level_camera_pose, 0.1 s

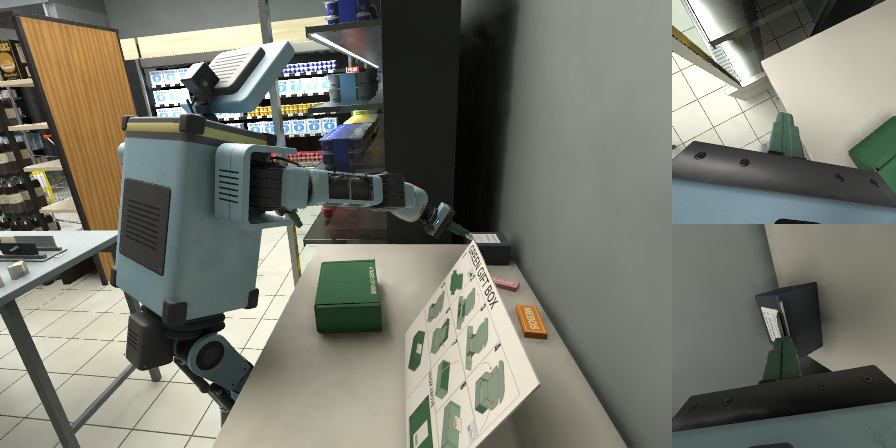R 409 509 1178, 86 49 -15, -49 87 9, 0. L -170 459 1249, 32 91 27, 65 0 -76, 0. Base. Camera 604, -3 35 94, 100 7 0
R602627545586549485451587509000 L457615562532591527565500424000 B500500500

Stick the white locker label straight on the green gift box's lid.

R602627545586549485452587509000
